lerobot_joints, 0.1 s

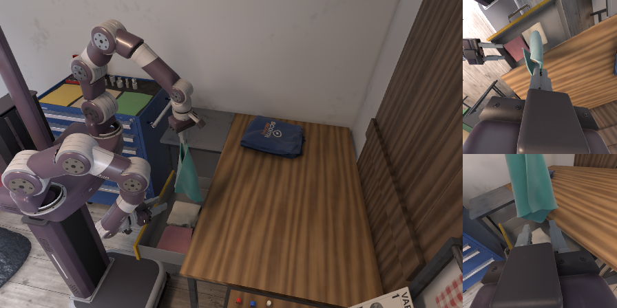R joints -18 69 43 105 -40 -104 -23, 320 42 949, 51 82 -24, 85 -53 -1, 38. L joints -6 1 31 98 -8 54 152, 394 179 1182, -6 11 -99, 62 78 5, 3. Torso joints 852. Base. Camera 720 -683 1865, -12 76 -64, 98 19 3
{"right_j1.pos": -18.1, "right_j2.pos": 68.7, "right_j3.pos": 43.0, "right_j4.pos": 104.6, "right_j5.pos": -39.9, "right_j6.pos": -104.2, "right_j7.pos": -22.6, "right_grip.pos": 41, "left_j1.pos": -5.8, "left_j2.pos": 1.1, "left_j3.pos": 30.8, "left_j4.pos": 97.8, "left_j5.pos": -7.5, "left_j6.pos": 54.4, "left_j7.pos": 152.2, "left_grip.pos": 3, "t1.pos": 852.3, "forward.pos": 0.0, "left.pos": 0.0, "turn_left.pos": 0.0}

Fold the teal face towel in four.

{"right_j1.pos": -27.1, "right_j2.pos": 68.5, "right_j3.pos": 42.9, "right_j4.pos": 105.1, "right_j5.pos": -29.4, "right_j6.pos": -108.2, "right_j7.pos": -17.5, "right_grip.pos": 41, "left_j1.pos": -5.8, "left_j2.pos": 1.2, "left_j3.pos": 30.7, "left_j4.pos": 97.8, "left_j5.pos": -7.4, "left_j6.pos": 54.4, "left_j7.pos": 152.2, "left_grip.pos": 2, "t1.pos": 852.3, "forward.pos": 0.0, "left.pos": 0.0, "turn_left.pos": 0.0}
